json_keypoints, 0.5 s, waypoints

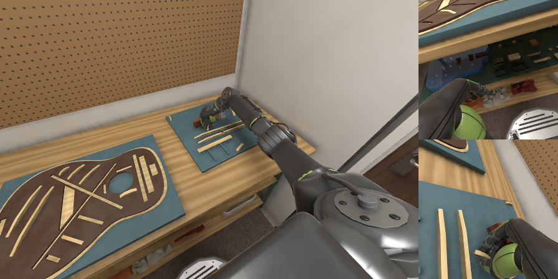R 647 -334 889, 8 -8 -99, 66 75 0, 5, tips 15 36 124, 24 54 126, 6 57 125, -10 40 64, -21 40 58. L 146 220 773, -8 -38 -92, -98 -13 14, 96, tips 15 12 123, 21 -106 124, 4 -106 125, -13 -107 122, -28 -104 102. Base. Head -29 46. Camera 91 -39 1433, 61 -33 -72, -48 -88 0
{"right": {"points": [637.2, -324.9, 1008.1, 639.3, -343.4, 888.9, 655.5, -324.9, 888.8], "thumb": [14.9, 35.8, 124.2], "index": [24.0, 54.1, 125.7], "middle": [6.1, 56.6, 124.9], "ring": [-9.6, 40.3, 64.3], "little": [-21.2, 39.6, 58.3]}, "left": {"points": [156.0, 265.7, 883.4, 89.2, 212.7, 780.9, 203.1, 227.9, 764.6], "thumb": [15.0, 12.0, 123.1], "index": [21.1, -105.7, 124.2], "middle": [4.0, -106.2, 125.3], "ring": [-12.5, -106.9, 121.6], "little": [-28.1, -104.4, 102.2]}, "base": [0.0, 0.0, 0.000], "head": [-0.500, 0.798]}

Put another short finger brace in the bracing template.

{"right": {"points": [637.0, -324.8, 1030.6, 640.5, -341.5, 911.4, 653.7, -326.5, 911.4], "thumb": [15.9, 43.2, 121.9], "index": [22.9, 50.0, 124.5], "middle": [6.0, 54.0, 123.9], "ring": [-9.5, 40.2, 59.1], "little": [-20.3, 40.1, 54.8]}, "left": {"points": [156.1, 265.7, 883.4, 89.4, 212.8, 780.9, 203.2, 227.9, 764.5]}, "base": [-0.1, 0.2, 0.000], "head": [-0.498, 0.797]}
